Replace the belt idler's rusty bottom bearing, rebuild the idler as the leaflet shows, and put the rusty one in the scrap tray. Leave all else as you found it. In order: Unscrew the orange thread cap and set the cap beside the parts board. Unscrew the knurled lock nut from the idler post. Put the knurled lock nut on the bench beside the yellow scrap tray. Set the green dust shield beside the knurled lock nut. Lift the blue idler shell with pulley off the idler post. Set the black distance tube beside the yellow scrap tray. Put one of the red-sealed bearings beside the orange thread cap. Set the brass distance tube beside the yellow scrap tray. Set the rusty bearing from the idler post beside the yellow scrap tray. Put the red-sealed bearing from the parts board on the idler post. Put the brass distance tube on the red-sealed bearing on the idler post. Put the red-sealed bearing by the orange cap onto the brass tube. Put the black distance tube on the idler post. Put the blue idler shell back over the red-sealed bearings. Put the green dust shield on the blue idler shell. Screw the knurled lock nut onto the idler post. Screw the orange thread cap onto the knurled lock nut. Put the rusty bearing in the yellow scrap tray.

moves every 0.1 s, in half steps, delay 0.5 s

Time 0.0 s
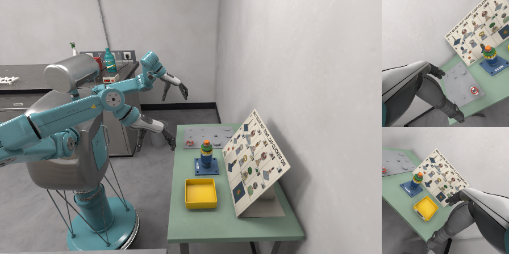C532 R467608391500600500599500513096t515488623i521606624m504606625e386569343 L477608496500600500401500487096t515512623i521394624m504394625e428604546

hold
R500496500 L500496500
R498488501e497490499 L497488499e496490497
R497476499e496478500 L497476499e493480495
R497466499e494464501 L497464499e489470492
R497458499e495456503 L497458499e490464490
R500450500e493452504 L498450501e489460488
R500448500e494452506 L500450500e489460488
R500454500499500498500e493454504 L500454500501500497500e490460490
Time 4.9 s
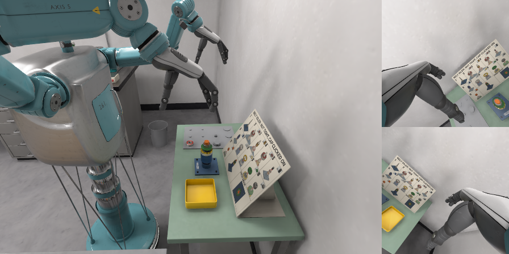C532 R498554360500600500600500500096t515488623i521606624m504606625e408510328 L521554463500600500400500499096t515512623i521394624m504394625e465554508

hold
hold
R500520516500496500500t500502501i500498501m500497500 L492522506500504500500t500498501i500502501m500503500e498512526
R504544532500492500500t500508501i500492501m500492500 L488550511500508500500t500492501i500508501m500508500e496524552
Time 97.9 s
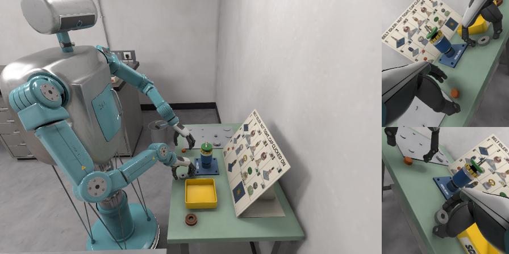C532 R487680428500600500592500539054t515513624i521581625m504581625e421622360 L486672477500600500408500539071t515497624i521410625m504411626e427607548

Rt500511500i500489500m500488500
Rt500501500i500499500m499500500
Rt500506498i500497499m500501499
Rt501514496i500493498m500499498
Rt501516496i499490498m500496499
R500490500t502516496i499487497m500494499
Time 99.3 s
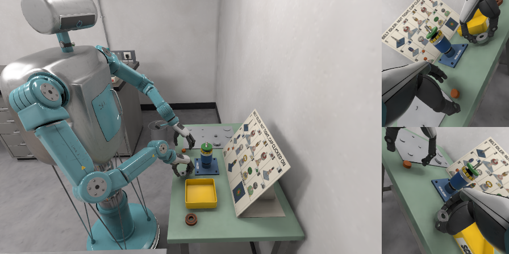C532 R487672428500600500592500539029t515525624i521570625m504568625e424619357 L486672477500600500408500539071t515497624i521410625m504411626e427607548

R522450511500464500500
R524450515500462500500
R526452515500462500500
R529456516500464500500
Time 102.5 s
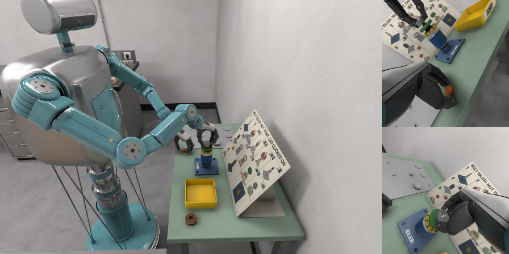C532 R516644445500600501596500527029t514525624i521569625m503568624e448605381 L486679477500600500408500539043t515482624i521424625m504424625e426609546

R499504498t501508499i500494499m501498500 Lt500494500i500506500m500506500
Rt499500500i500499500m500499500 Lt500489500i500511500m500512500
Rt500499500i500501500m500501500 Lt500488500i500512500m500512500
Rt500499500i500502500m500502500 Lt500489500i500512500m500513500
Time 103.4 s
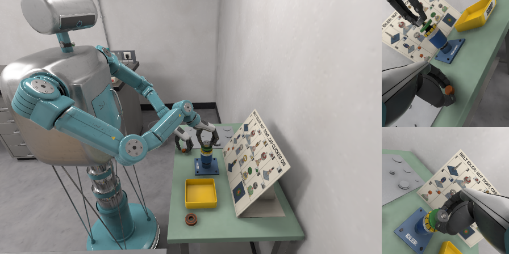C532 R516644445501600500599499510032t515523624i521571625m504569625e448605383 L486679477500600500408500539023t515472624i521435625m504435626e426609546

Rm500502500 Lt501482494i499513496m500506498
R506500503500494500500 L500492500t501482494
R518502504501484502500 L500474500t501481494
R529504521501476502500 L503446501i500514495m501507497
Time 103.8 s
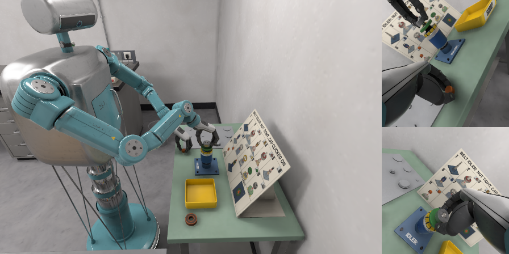C532 R516644445500600500599500511038t515520624i521574625m504573625e448605383 L486679477500600500408500539017t515471624i521437626m504439625e426609546

R539502547500472500500 L507418501
R514502551501472497500 L515402503t502480494i499515495e526458523
R461500530501472497500t502514500 L526396506t502479493
R421502492502472499500t501512500 L535398506t503476491i498516494m500508497
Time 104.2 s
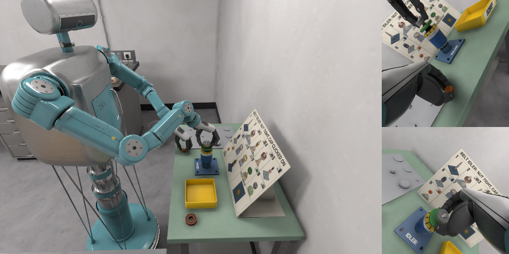C532 R517645445500600500599500514041t515519624i521575625m504575625e449604383 L486678477500600500408500539016t515469624i521438626m503439625e426608547

R406500464500474500500t500503500e470532414 L540398508t503475490i499517493m500509496
R447500456500476500500t500499500 L540410508
R524502460499480503500 L536432508t503476491
R557504445499490503500m500497500 L525460505
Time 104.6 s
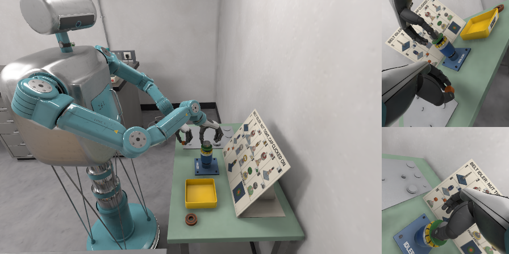C532 R520645453500600500594500533046t515514624i521575625m504575625e450602387 L488660478501600500408501539016t515469624i522438626m504439625e430601551

R539502408497500499500 L514482501
R524506417m498490499
R539506468m498489498
R562502530i499485499m499498499
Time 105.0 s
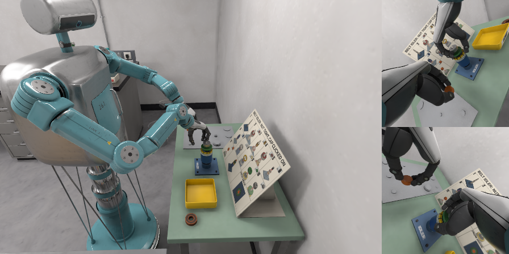C532 R506645448501600501586499551042t515519624i521575625m505577625e447605374 L496640480501600500408500539015t515469624i522438625m503439625e436593552

R574498562i500496500m500501500
R538500554i499500500
R473500530i500502500
R451500531
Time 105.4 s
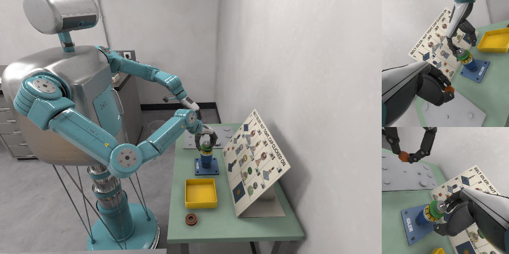C532 R515645435500600500585500553045t515519624i522581626m505575625e448603369 L499636480500600500408500539015t515469624i522438625m503439625e438592552

R476500561t507500501
R483498566t511503501
R453498534t515514501e489514492
R428500489t511520500
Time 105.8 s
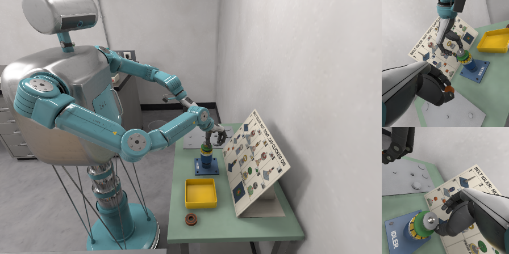C532 R525645445500600499585500553042t511517624i521574625m504575625e452599380 L499636480500600500408500539015t515469624i522438625m503439625e437592552

R417502456t502506499
R457500453t497500500
R526500463
R558502451t497498500
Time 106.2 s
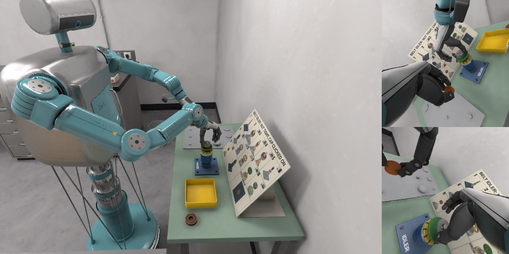C532 R518645454500600500585500553050t514510625i521575625m504575625e451601383 L498636480500600500408500539015t515469624i522438625m503439625e437591552

R540502410
R527504415m496491498
R541506467i497487500m498488498
R561502529i499484499m499497499
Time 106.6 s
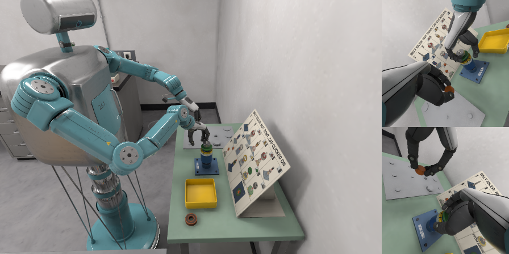C532 R506645448501600501584499554041t517520624i521575625m506577626e447605373 L498636480500600500408500539015t515469624i522438625m503439625e437591552

R572498561i500496500m500501500
R538500554i500501500
R475500529
R452498533
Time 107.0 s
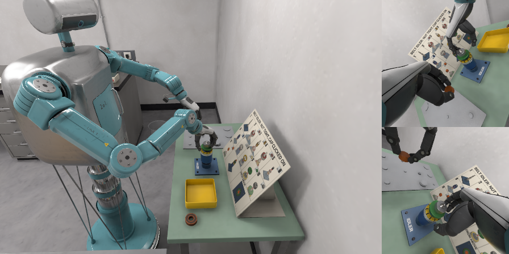C532 R515645435500600500585500553045t515519624i522581625m504576625e448603369 L499636480500600500408500539015t515469624i522438625m503439625e437591552

R477500562t508500501
R483500566t512503501e505496538
R452498533t516515501
R429500486t510520500
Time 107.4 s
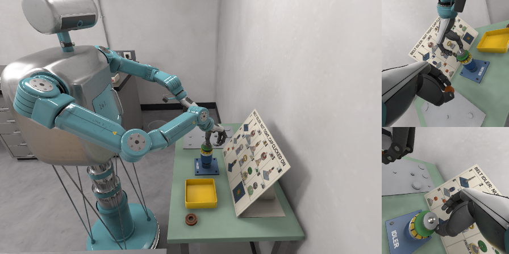C532 R525645445500600499585501553043t511517624i521574625m504575625e452599380 L499636480500600500408500539015t515469624i522438625m503439625e437591552

R417502456t501506499
R457500453t497500500
R528500463t496497500
R558502451
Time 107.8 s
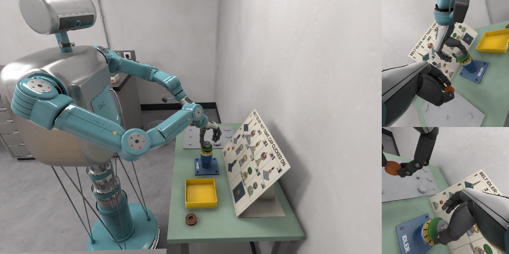C532 R518645454500600500585500553050t514510625i521575625m504575625e451601383 L498636480500600500408500539015t515469624i522438625m503439625e437592552

R540502410m498499500
R527504415t499499500m498491499
R541506467i498487499m499488498 L496498493i498518493
R562500530i499485499m499497500
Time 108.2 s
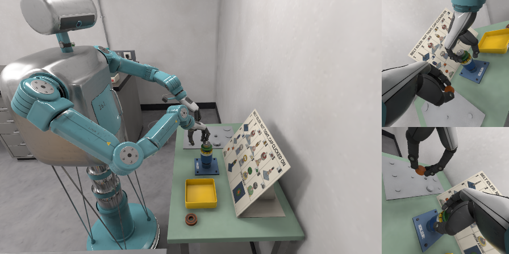C532 R506645448501600501584499554041t517520624i521575625m505577625e447605373 L498636480500600500408500539015t515469624i522438625m503439625e437592552

R573498563i500496500m500501500
R538500554i500500501
R475500529e498504505
R446498513t503502500i500501500
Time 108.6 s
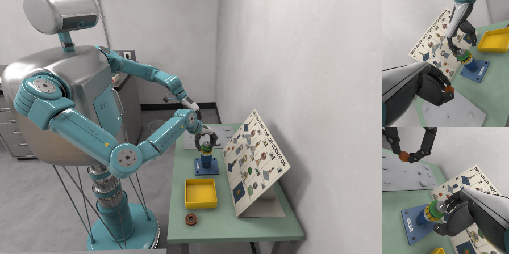C532 R515645435500600500585500553045t516518624i521581626m504576625e448603369 L499636480500600500408500539015t515469624i522438625m503439625e438592552

R460500510t508501501
Rt510502501
Rt509504500
Rt508506500
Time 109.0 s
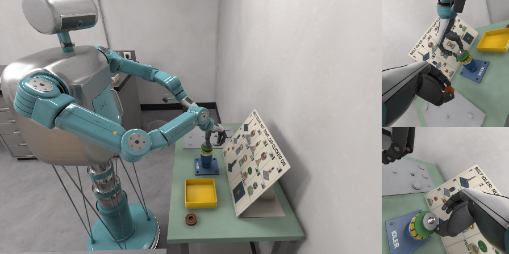C532 R525645445500600499585501553043t510517624i521574626m504575625e453599380 L499637480500600500408500539015t515469624i522439625m503439625e437592552

R501500506t507507500
R510500536t505508500
R515498562t504509499
R485498544t502514499
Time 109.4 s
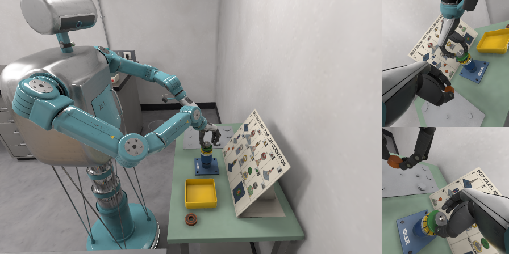C532 R518645446500600500585500553046t513514625i521575625m504576625e451601378 L498636480500600500408500539015t515469624i522439625m503439625e437592552

R444500501t498512498
R419502464t496500500
R424500452t496496500
R484502458
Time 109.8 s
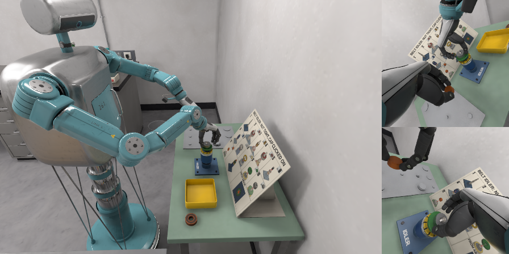C532 R519645450500600500585500553051t519510625i521575625m504576625e453599384 L498636480500600500408500539015t515469624i522439625m503439625e437592552

R551502464t498497500
R566502444
R552502415
R535506443m497491499
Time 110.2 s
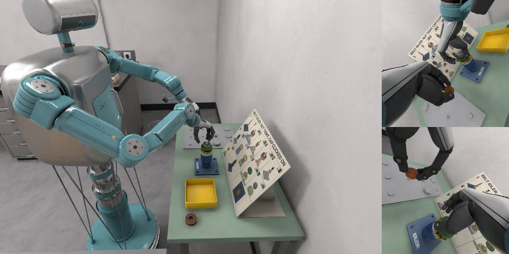C532 R508645450501600500585499553038t518523624i521575625m504576625e447606374 L499636480500600500408500539015t515469624i522439625m503439625e437592552

R536504492i499490499
R544498535i500495500m500499500
R545498546i500499500
R513500536
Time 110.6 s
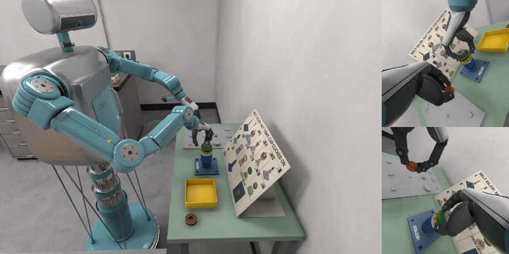C532 R514645443501600501584499554048t515519624i522582626m506582626e448603370 L499636481500600500408500539015t515469624i522439625m503439625e437592552

R475498529i500501500e498502508
R468498542
R477500558t508503501
R469500544t511509501
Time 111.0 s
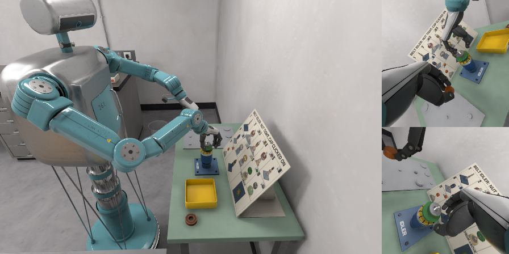C532 R522645442500600500585500553041t515519624i521574625m504575625e452600378 L499636480500600500408500539015t515469624i522439625m503439625e437592552

R454500511t511516500
R444502480t503507500
R447500469t499500500
R487500466t497498500
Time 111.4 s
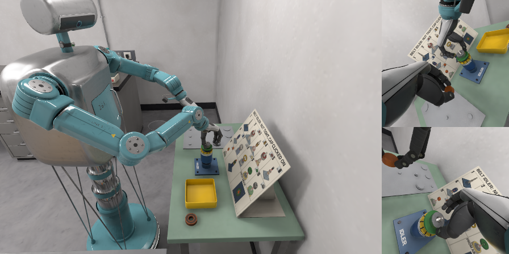C532 R519645448500600499585500553052t507508624i521575625m504575625e452600381 L498636479500600500408500539015t515469624i522439625m503439625e437592552

R531502461
R544502438
R534502420m498492499
R532504446m498489498
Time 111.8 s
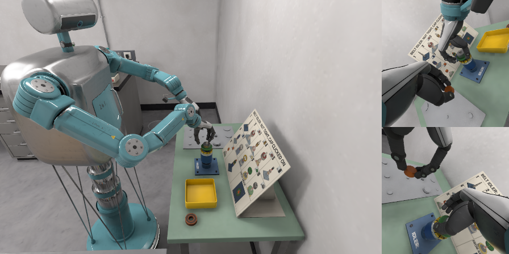C532 R510645450501600500585499553040t518521624i521575625m504575625e448604375 L499636480500600500408500539015t515469624i522439625m503439625e437592552

R543504491i497488499
R547500534i499491499m499500500
R544498544i500498500m500502500
R511500537i500501500
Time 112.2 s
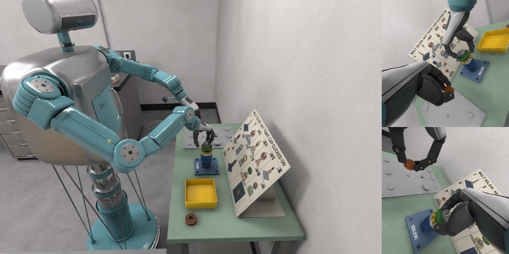C532 R513645443501600501584499554049t516519624i524582626m505583627e448603370 L499636481500600500408500539015t515469624i522439625m503439625e437592552

R473500530e499504507
R468500542i500501500
R477500558t508502500
R467498545t513506500
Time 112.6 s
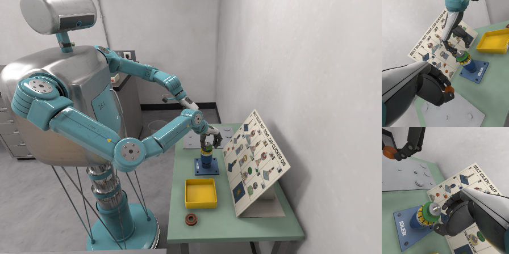C532 R522646442500600500585500553040t515519624i521574625m504574625e452599378 L499636480500600500408500539015t515469624i522439625m503439625e437592552

R446496522t519512501
R442500488t512513500
R448500471t500502500 Li498519492
R489500463t496499500
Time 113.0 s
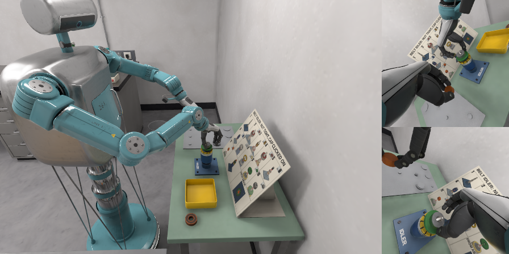C532 R520646447500600499585500553048t503512623i521575625m504575625e452600381 L499636479500600500408500539015t515469624i522439625m503439625e438592552

R532502458m500499500
R544502438
R540504417m498495499
R536506444m498489498
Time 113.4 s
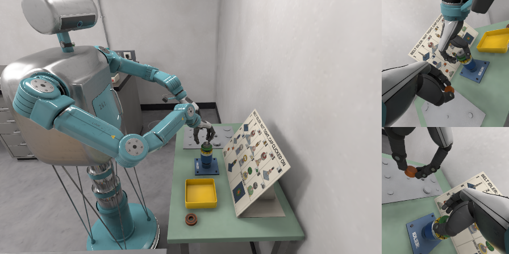C532 R510645450501600500585500553039t520521624i521575625m504575625e448604375 L499636480500600500408500539015t515469624i522439625m503439625e437592552

R544506485i497489500m499491499
R545498533i499492499m499499500
R542498545i500498500m500502501
R511500537i500501500
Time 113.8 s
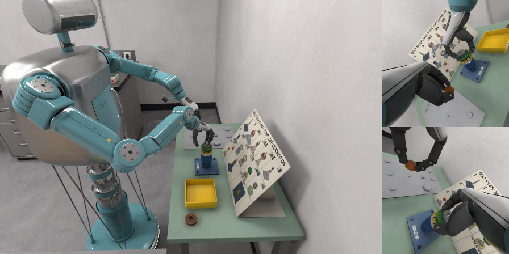C532 R513645444501600501584499555048t516519624i523581626m505584626e448603370 L499636481500600500408500539015t515469624i521438625m503439625e437592552

R474500528500498500500
R467500518502488499500i500501500
R477500512502474499500t507503501
R488500504500468500500t508504501
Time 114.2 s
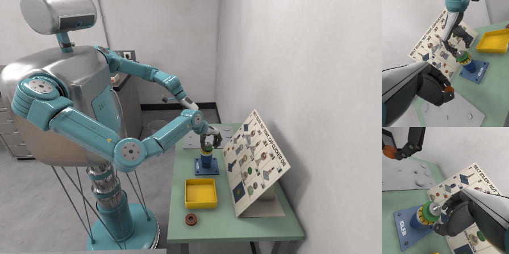C532 R522645442500600500585500553040t516519624i521574625m504573625e452599377 L499636480500600500408500539015t515469624i521438625m503439625e437592552

R493500499500466500500t507505500e508486485
R492500498503466501500t507506500
R491500496501466502500 Lt501476491m502508497
R493500495500468500500
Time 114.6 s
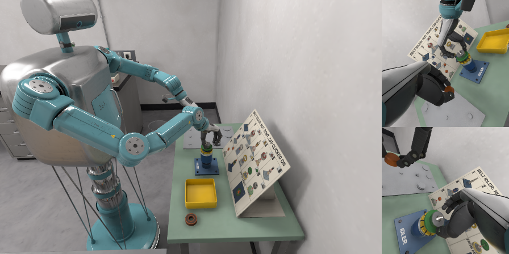C532 R519646446500600500580500561045t511515624i521575625m504575626e452600377 L499636480500600500408500539015t515469624i521438625m503439625e437592552

R494500497500470500500t500503500
R496500497500480500500t497499500
R499500498500490500500t496498500
R499500498t497497500
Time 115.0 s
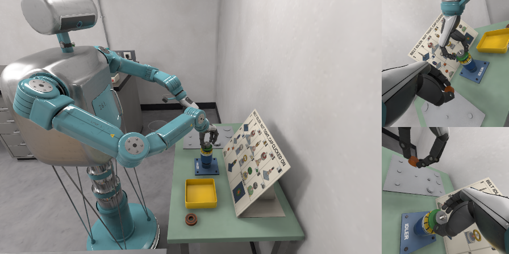C532 R517646446500600500565500576042t518518625i521575625m504575626e453598375 L499636480500600500408500539015t515469624i521438625m503439625e437592552

hold
hold
hold
hold
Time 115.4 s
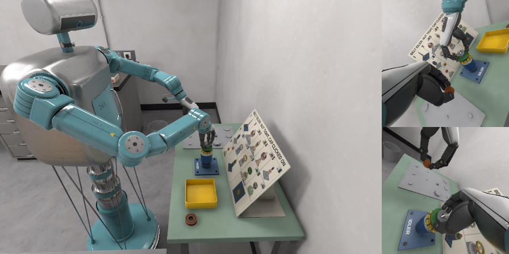C532 R516646445500600500550500587040t518521625i521575625m504575626e454597374 L499636480500600500408500539015t514469624i521439625m505439625e437592552

Rt499506500i500495500m500494500
R502500499t499511500i500490500m500489500
Rt500513500i500488500m500487500
Rt500503500i500499500m500498500
Rt502517495i499491497m500496497 Lt503476492i499518493
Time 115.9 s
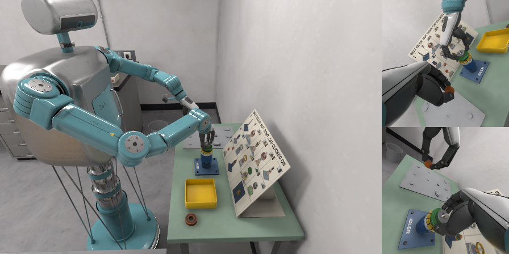C532 R516646445500600500549500587042t516518625i521575625m504575626e454597374 L499636480500600500408500539015t514469624i521439625m505439625e437592552

Rt504534486i499480492m500491494
Rt505543478i499471488m501485493
Rt505541480 Lt504475491
Rt505542479i498470488m501483494
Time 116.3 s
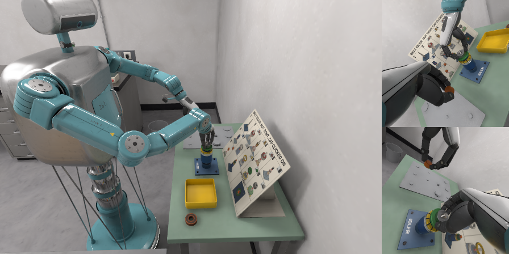C532 R516645445500600500549500587030t515524626i521570626m504568627e454596374 L499636480500600500408500539015t514469624i521439625m505439625e437592552

hold
hold
R500500500500502500500
R502500499500512500500
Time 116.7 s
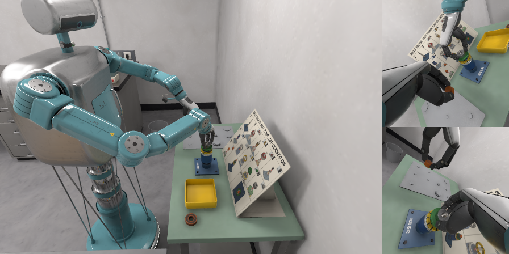C532 R516646445500600500549500587027t516527624i523569625m504569625e454597374 L499636480500600500408500539016t515470624i520439625m505439625e437592552

R502500499500522500500
R502500499500526500500
R502500499500528500500
R504500498500530500500
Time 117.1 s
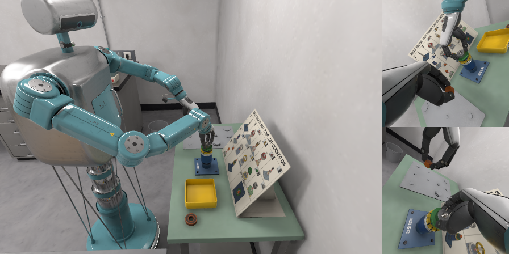C532 R516646445500600500550500586027t515527624i521569625m504568625e453597374 L499636480500600500408500539015t516470624i520439625m505439625e437592552

R503498496500528500500
R503498496500522500500t512543479
R504500495500516500500
R504500495498512501500
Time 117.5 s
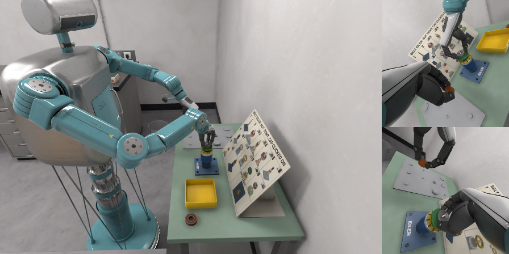C532 R516646445500600500563500578027t511526624i521568625m504569625e452598373 L499636480500600500408500539015t516470624i520439625m505439625e437592552

R504498495498512501500
R504500495500512500500t514544479i498472489
R504500495500512500500
R503500494497512499500
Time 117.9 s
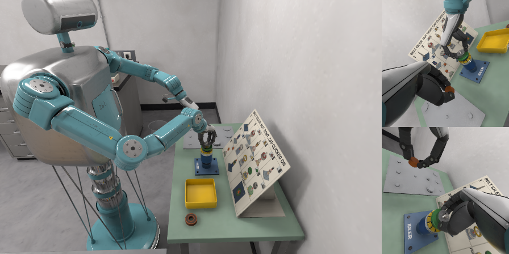C532 R516646445500600501574499567027t509526624i522568625m504569625e451600373 L499636480500600500408500539015t516470624i520439625m505439625e437592552

R503500494497512499500
R503500494500510500500t514544478
R503500494500510500500
R503500494498512501500
